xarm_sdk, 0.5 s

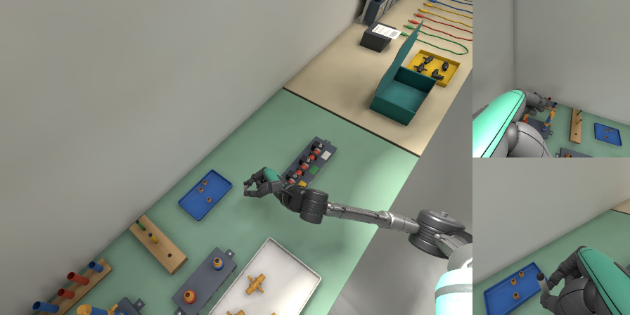R 493 -387 139, 68 23 -70, 32 -95 0, 0, tips 15 37 124, 16 57 126, 6 45 63, -10 42 56, -22 41 51. L 544 108 499, -6 -73 -68, -97 -12 22, 96, tips 15 12 123, 21 -106 124, 4 -106 125, -13 -107 122, -28 -104 102. Base. Camera 367 -41 832, 23 -52 -82, -93 -36 -4
right.set_servo_cartesian([493.3, -386.8, 139.4, 179.9, -45.5, 18.8])
right.set_gripper_position(0)
right.move_thumb(15.0, 37.3, 124.4)
right.move_index(15.9, 57.1, 125.5)
right.move_middle(6.4, 45.2, 62.7)
right.move_ring(-10.1, 42.2, 56.0)
right.move_little(-21.9, 41.4, 50.8)
left.set_servo_cartesian([543.6, 108.5, 498.7, 162.1, -44.6, -70.1])
left.set_gripper_position(850)
left.move_thumb(15.0, 12.0, 123.1)
left.move_index(21.1, -105.6, 124.2)
left.move_middle(4.0, -106.2, 125.3)
left.move_ring(-12.6, -106.9, 121.5)
left.move_little(-28.2, -104.4, 102.2)
base.move(0.0, 0.0, 0.0)

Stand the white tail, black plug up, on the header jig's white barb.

right.set_servo_cartesian([423.8, -488.4, 141.0, 180.0, -45.7, 4.2])
right.move_thumb(16.0, 46.5, 121.2)
right.move_index(17.9, 48.3, 122.0)
right.move_middle(6.4, 45.2, 62.5)
right.move_ring(-10.5, 41.7, 56.7)
right.move_little(-21.5, 41.5, 50.6)
left.set_servo_cartesian([543.5, 108.4, 498.4, 162.2, -44.6, -70.1])
base.move(-0.1, 0.2, 0.0)
